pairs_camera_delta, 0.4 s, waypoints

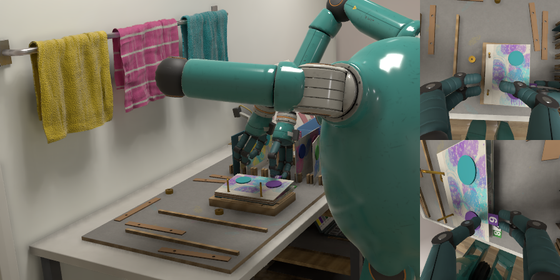R 194 96 1809, -19 97 -13, 49 21 85, 31, tips 0 -24 145, 12 23 147, -12 23 146. L 102 55 1698, -26 86 44, 54 -25 80, 27, tips 0 23 130, 12 -21 131, -12 -21 131. Base. Camera 655, -7 -96 -26

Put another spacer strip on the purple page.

R: position x=-7 y=-113 z=-26 rotation rx=+10.6 ry=-13.2 rz=-5.0 grip=-1 thumb thumb_x=+0 thumb_y=+0 thumb_z=+0 index index_x=+0 index_y=+0 index_z=+0 middle middle_x=+0 middle_y=+1 middle_z=+0 | L: position x=+0 y=+0 z=+0 index index_x=+0 index_y=+0 index_z=+0 middle middle_x=+0 middle_y=+0 middle_z=+0 | base forward=+0 left=+0 turn_left=+0.0
